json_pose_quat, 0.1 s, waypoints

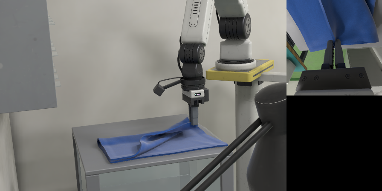R 480 19 938, 1 0 -100, -67 -74 0, 3. Camera 1634 594 1327, -82 -52 -23, -53 85 -6
{"arm": {"position": [0.480, 0.019, 0.938], "rotation": [0.001, 0.933, -0.359, 0.003], "gripper": 0.003}}

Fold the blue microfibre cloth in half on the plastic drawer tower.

{"arm": {"position": [0.485, 0.037, 0.941], "rotation": [0.000, 0.943, -0.334, 0.000]}}
